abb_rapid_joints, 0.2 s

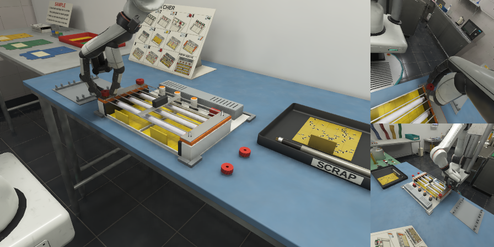R joints -8 16 104 0 100 -163, 460 163 82, -1 0 -100, -64 76 0, 19, tips 21 47 176, 34 87 178, 9 87 178, -14 57 89, -30 57 81. Torso joints 416. Base. Camera 77 -471 380, 66 55 -50, 65 -76 1
MoveAbsJ [-8.4,15.8,104.5,0.5,99.6,-162.7], vmax, fine, tool0;
g_MoveTo 19.2;
Set_thumb [21.5,46.8,176.1];
Set_index [33.7,87.3,177.6];
Set_middle [8.9,87.2,177.5];
Set_ring [-14.1,57.4,89.2];
Set_little [-29.9,56.5,80.5];
Set_torso [416.3];
Set_base [0.0,0.0,0.0];

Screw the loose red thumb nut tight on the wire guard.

MoveAbsJ [-6.3,11.9,109.7,8.7,91.0,-151.2], vmax, fine, tool0;
g_MoveTo 4.0;
Set_thumb [22.4,54.2,174.1];
Set_index [33.0,83.1,176.3];
Set_middle [8.8,83.5,176.1];
Set_ring [-14.1,57.9,85.1];
Set_little [-28.9,57.0,77.8];
Set_base [-0.1,0.1,0.0];
